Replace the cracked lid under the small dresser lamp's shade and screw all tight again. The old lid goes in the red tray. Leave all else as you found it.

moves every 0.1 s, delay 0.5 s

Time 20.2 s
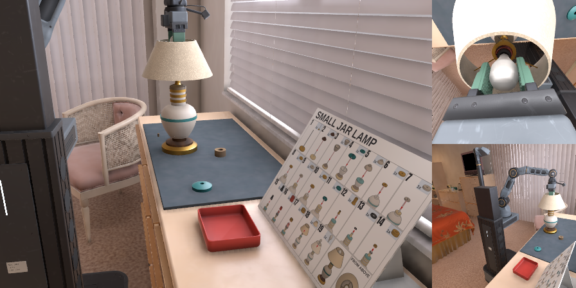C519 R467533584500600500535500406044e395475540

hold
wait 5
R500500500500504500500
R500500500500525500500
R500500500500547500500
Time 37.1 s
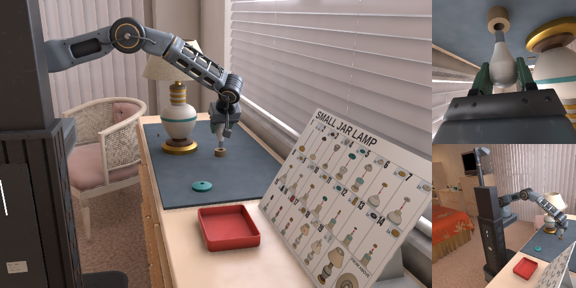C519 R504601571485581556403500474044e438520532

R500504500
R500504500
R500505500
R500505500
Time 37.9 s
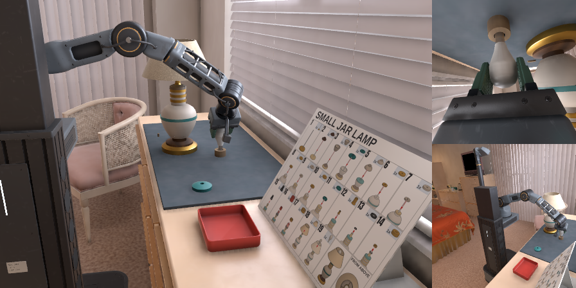C519 R504606571485581556403500474044e439523533

R500504500
R500505500
R500500500
hold
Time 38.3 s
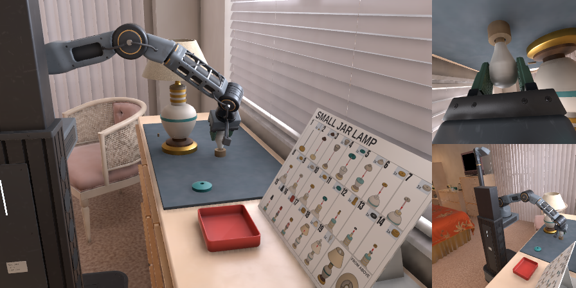C519 R504608571485581556403500474044e439525533

hold
hold
hold
hold
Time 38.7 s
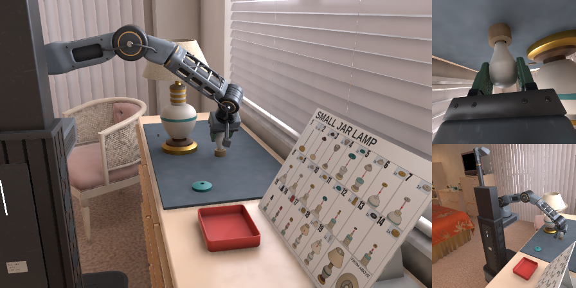C519 R504608571484581557403500474044e439525533

R500500500500500500513
hold
hold
hold
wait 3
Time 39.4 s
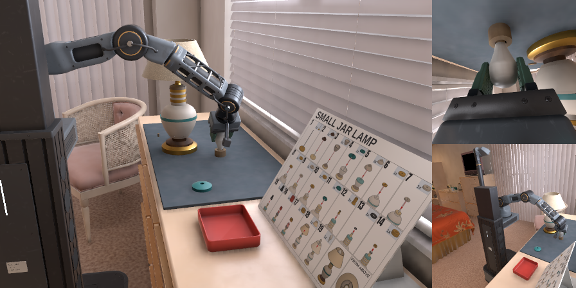C519 R504608571485581556403500474044e439525533

hold
R501494496
R502488492
R504480487
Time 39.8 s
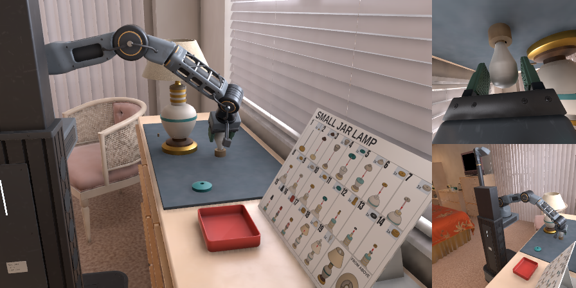C519 R504609571485581556403500474057e439525533

R505475484500500501471
R505469481498502501500
R505464480495504501500
R504455486492507501500
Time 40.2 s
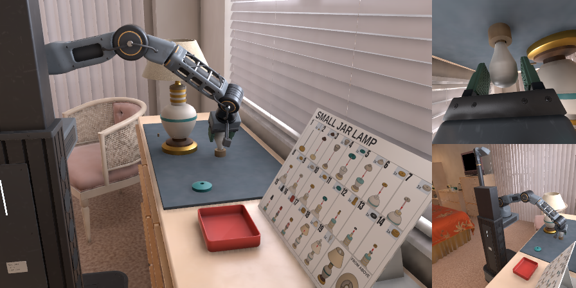C519 R504608570485581556403500474057e439525532

R504448493489511502500
R503444501485514502500
R502442506483517502500
R500443510482520501500
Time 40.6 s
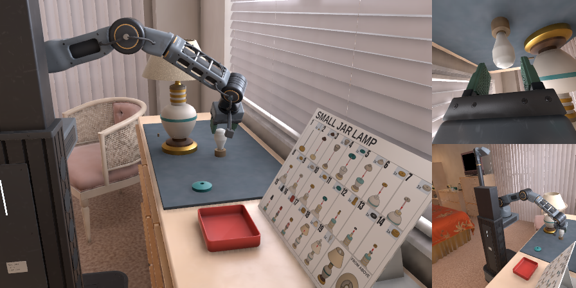C519 R506595562485582555403498476057e437516528

R499442511480523499500
R496443513480525498500
R494444514480526496500
R490445515481527494500
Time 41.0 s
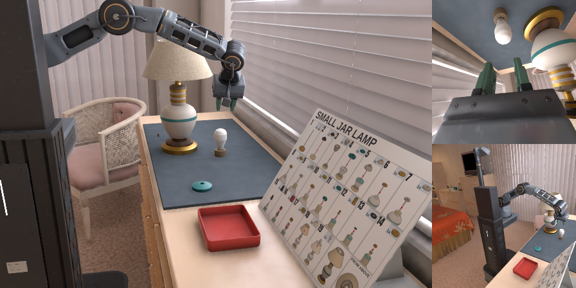C519 R508572560492591541400493495027e430503531

R484447515482527492500
R476451515483525490500
R469456514485524489500
R462467511487521489500
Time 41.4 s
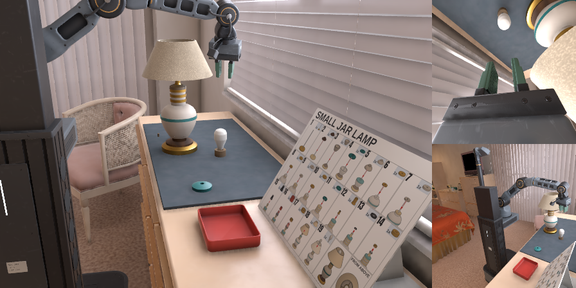C519 R507548565503599514405498531028e422495538

R457478508489517490500
R458492504492513492500
R463501501495510494500
R473507499497506496500
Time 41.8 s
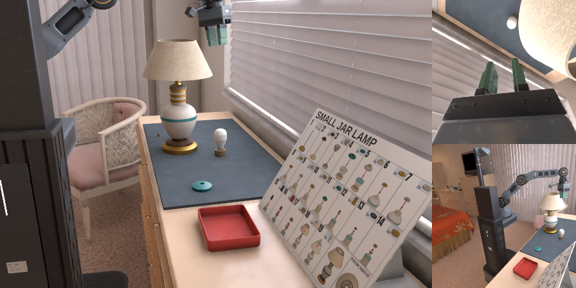C519 R498525571516597484425522562028e412488545

R481508498498504498500
R490508497
R497507498499501500500
hold
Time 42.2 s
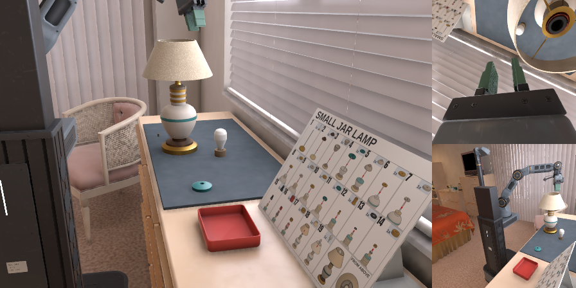C519 R481517574523591466446541574028e397478544

R501502500
hold
hold
R501504498
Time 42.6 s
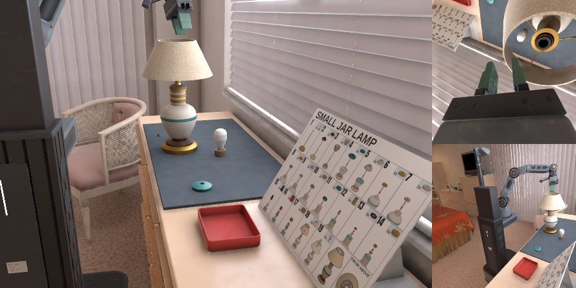C519 R474521573525589462452545575028e393475543

R502509496
R504516493
R505521491
R506522491
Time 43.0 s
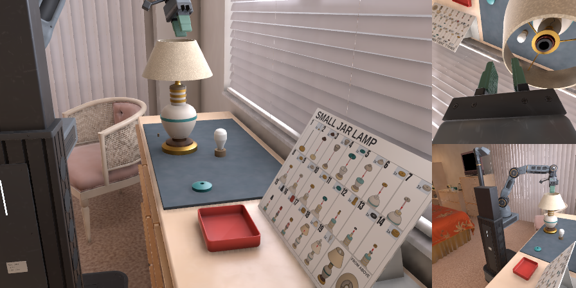C519 R474521573524589462452546575028e393475543

R505519492
R504514494
R502510495
hold
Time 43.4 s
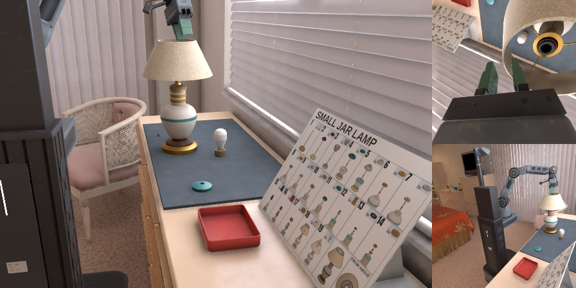C519 R475527571524589462452546575028e394475542

hold
hold
R501500500500500500472
hold
